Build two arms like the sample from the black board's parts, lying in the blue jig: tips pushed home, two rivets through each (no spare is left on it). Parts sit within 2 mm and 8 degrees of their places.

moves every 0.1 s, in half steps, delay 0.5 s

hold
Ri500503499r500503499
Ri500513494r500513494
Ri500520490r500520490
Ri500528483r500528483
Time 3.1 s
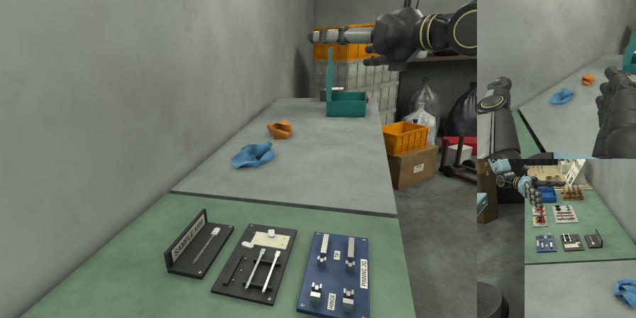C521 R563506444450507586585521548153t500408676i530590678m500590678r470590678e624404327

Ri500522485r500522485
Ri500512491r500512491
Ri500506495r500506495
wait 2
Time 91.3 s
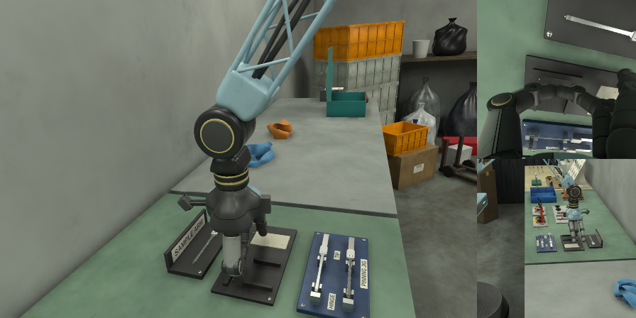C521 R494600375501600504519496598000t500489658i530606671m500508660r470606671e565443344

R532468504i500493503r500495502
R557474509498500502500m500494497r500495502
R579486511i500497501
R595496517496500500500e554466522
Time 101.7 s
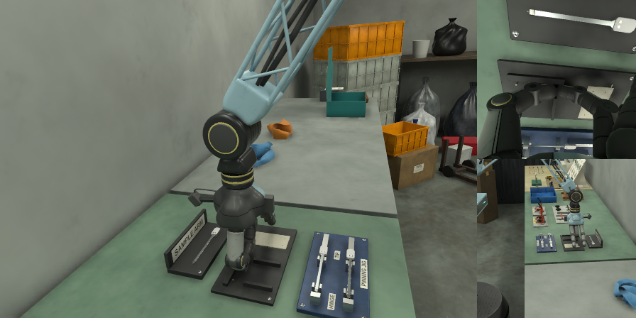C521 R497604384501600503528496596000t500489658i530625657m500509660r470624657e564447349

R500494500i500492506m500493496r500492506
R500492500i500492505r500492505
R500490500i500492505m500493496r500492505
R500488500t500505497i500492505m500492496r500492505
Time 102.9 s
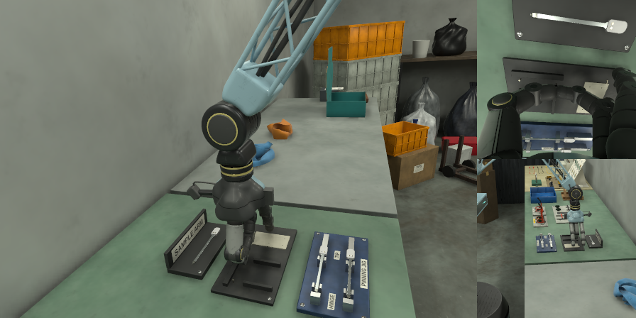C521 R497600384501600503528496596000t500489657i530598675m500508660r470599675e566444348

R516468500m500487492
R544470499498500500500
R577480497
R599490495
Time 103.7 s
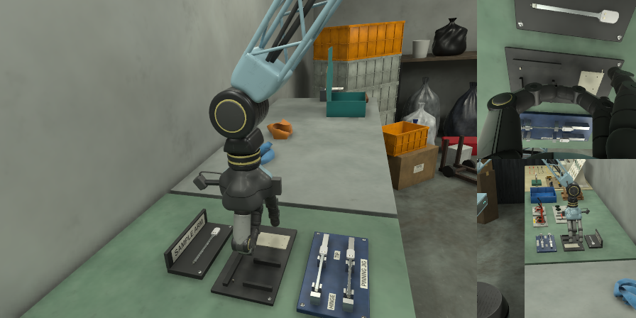C521 R505594383501600503528497596000t500489657i530594676m500508659r470594676e573438348

R567508496
R542516499498500500500
R518518500
R504512500
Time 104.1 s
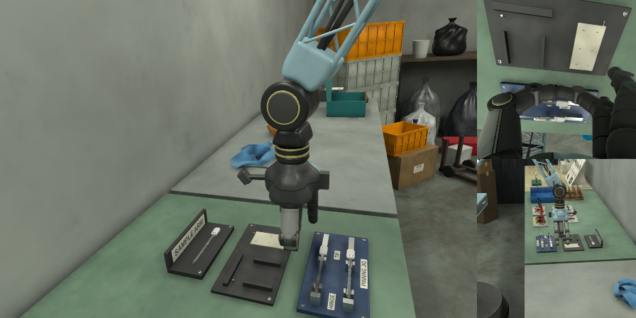C521 R527593382501600501528499596000t500489657i530594676m500508659r470594676e584429348

hold
hold
R500502496
R501506492
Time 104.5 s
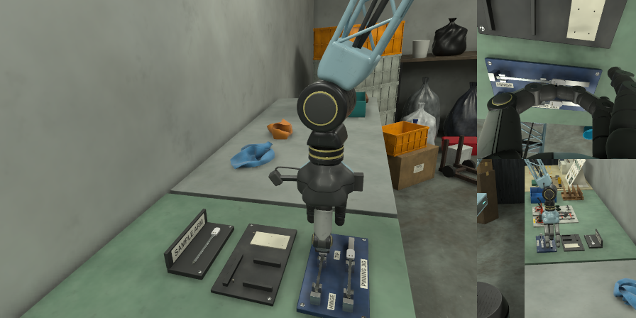C521 R536596382500600500528500596000t500489657i530594676m500508659r470594676e588428350

R501508492
R500506498
R500504500
R500504500
hold
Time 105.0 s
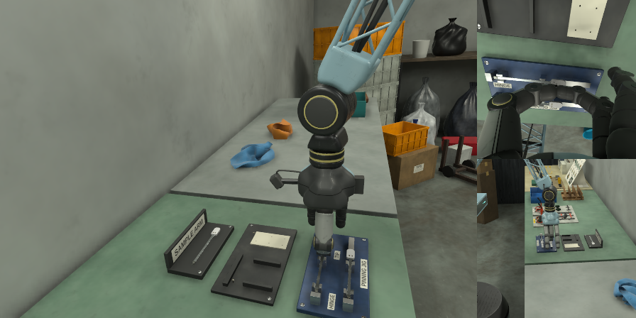C521 R536597381501600500528500596000t500489657i530594676m500508659r470594676e587428350

R500504500
hold
hold
hold
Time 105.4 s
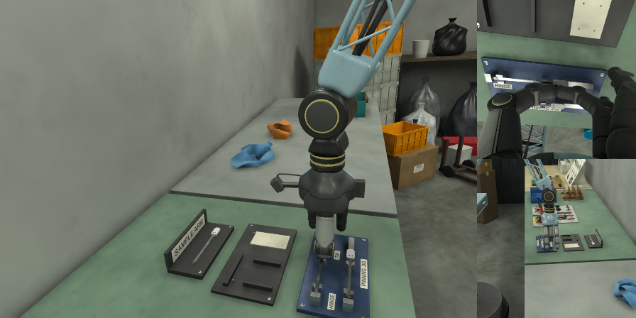C521 R536598381501600500528500596000t500489657i530594676m500508659r470594676e586429350

hold
R500502500
hold
hold
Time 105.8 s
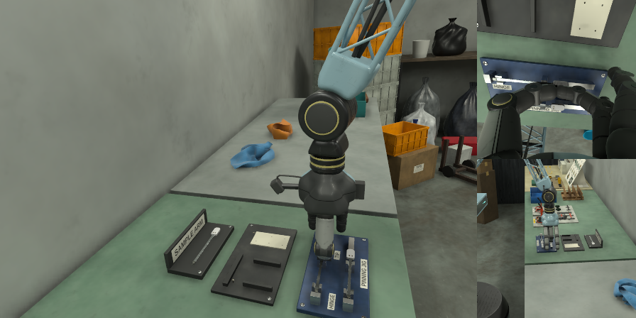C521 R536599381501600500528500596000t500489657i530594676m500508659r470594676e586429350

hold
Rt500506497i500509496m500491495r500509496
Rt500501499i500517491m500498499r500517491
Rt500497500i500517490m500503500r500517490
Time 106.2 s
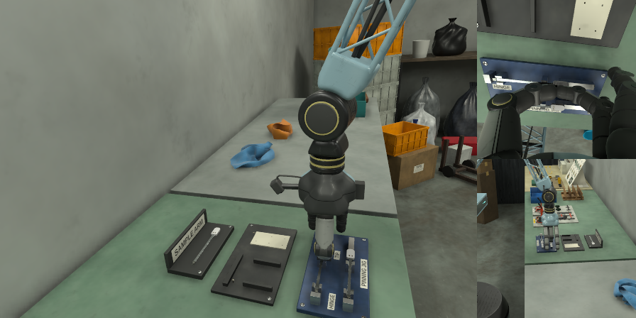C521 R536599381501600500528500596000t500489657i530594676m500508659r470594676e586429350

Rt500495500i500516489m500505500r500516489
Rt500496500i500514489m500504500r500514489
Ri500511492r500511492
Ri500507495r500507495
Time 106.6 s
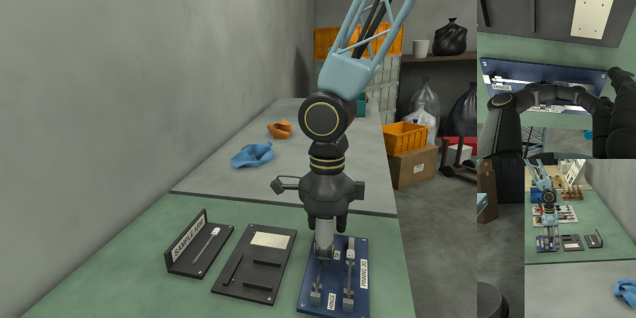C521 R536599381501600500528500596000t500489657i530599674m500508659r470599674e586429350

R502500502i500503497r500503497
R502500504i500501499r500501499e505500507
R504500504i500501499r500501499e505500507
R502500504i500504496r500504496e504500504
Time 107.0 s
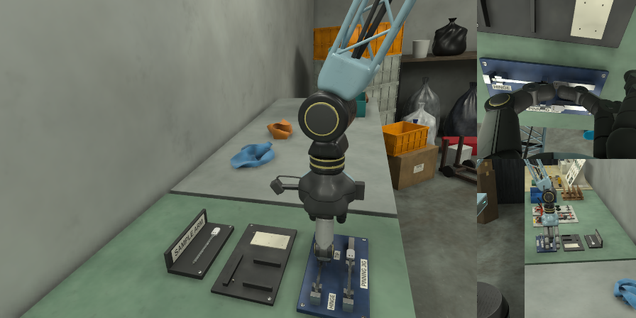C521 R536599381501600500528500596004t500485658i530619661m500512660r470619661e586429350

R502500504e502500502
R502498504r500503497e502500502
R502496502r500504496e502498500
R500492500r500504496e504496498
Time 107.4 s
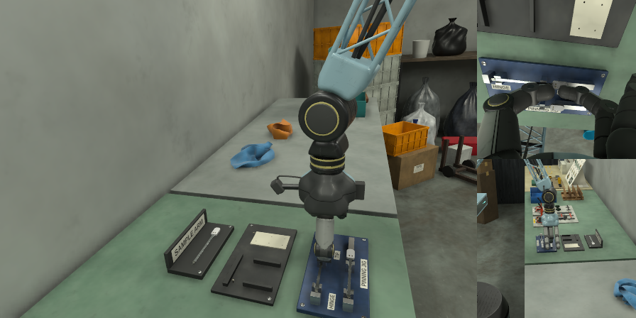C521 R537599381501600500528500596005t500485657i530622660m500513660r470622660e586429351

R500488496r500503497e507492495
R503486494e509490491
R503488494e507490491
R503492494r500503497e505494494
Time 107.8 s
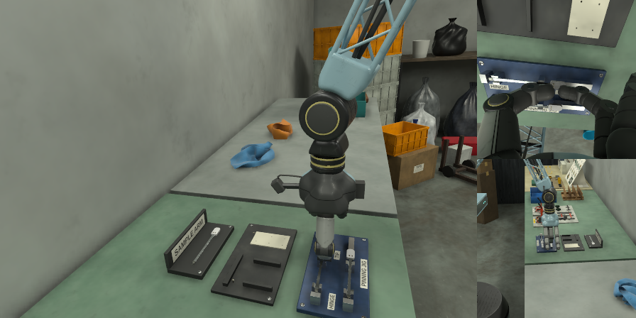C521 R537599382501600500528500596005t500485657i530622660m500513660r470622659e587429352

Re502496498
hold
hold
R502486500501500506500t500498500m500502500r500503497
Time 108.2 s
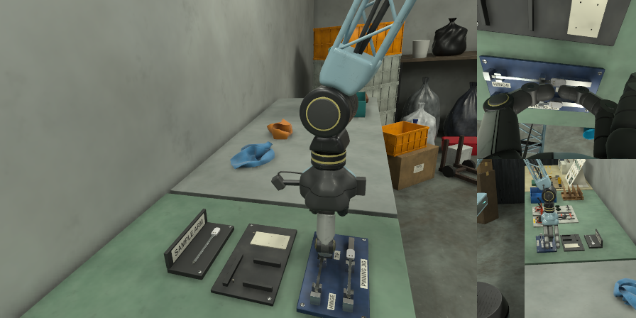C521 R537596381501600500528500596005t500485657i530622660m500513660r470621660e588427350

R502470498504500515500t500495500m500506500
R504456496509502525500t500491500m500509500
R503452492512502536500t500489501m500511500r500503497
R503458490512504540500t500488502m500511500
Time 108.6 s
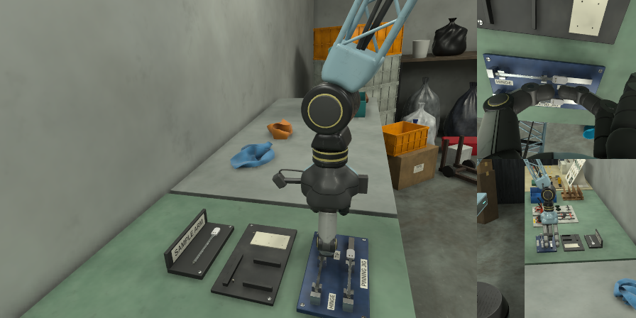C521 R538596381501600500528500596005t500485657i530622660m500513660r470621661e588427350

R503464490512504540500t500489502m500510500r500503497
R501468490512504538500t500493501r500506495
R501468488512504538500t500496500
R503470488512504538500t500499499r500505496
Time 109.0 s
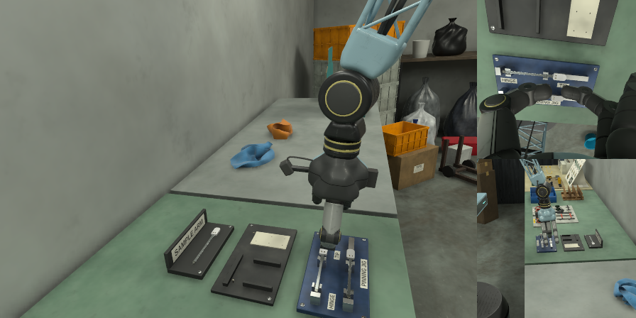C521 R537588380485599506529499596020t500477658i530622660m500521660r470619662e599420347

R501478492509504531500r500503497
R499484494505502523500
R498490496503500512500
R502498498501500506500
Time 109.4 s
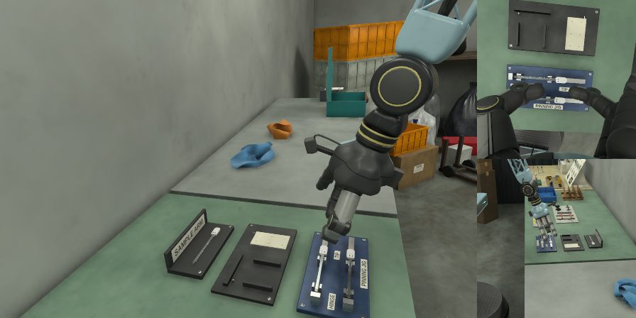C521 R537581378460590515532499595039t500468659i530622660m500530660r470622660e613414348

R500500500
hold
hold
hold
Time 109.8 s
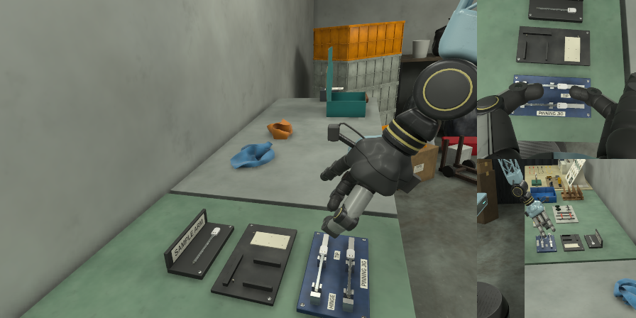C521 R537577377447582520534499594040t500468658i530622660m500531660r470624657e619414352

hold
hold
hold
hold
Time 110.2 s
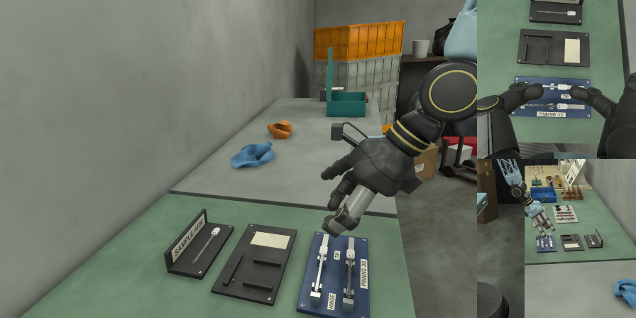C521 R537577377445581520534499594040t500468658i530622660m500531660r470625657e620414353

hold
hold
hold
hold
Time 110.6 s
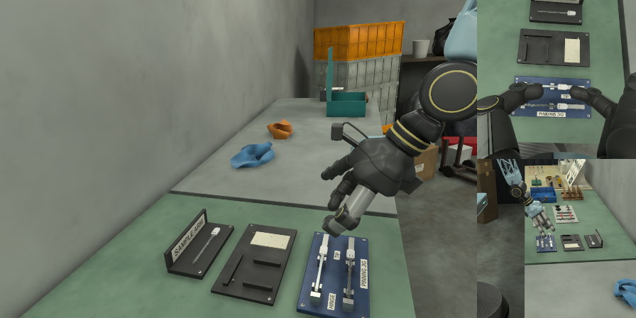C521 R537577377445581520534500594040t500468658i530622660m500531660r470625657e620414353

hold
hold
hold
hold
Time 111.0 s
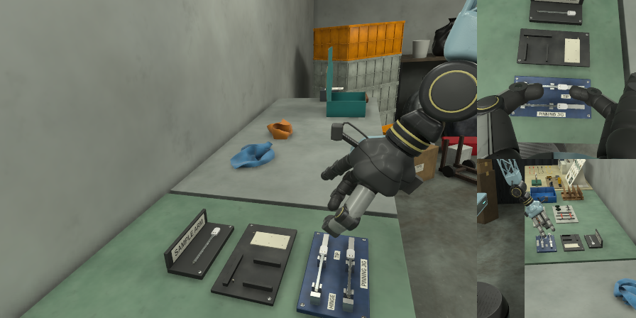C521 R537577377445581520534500594040t500468658i530622660m500531660r470625657e620414353

done
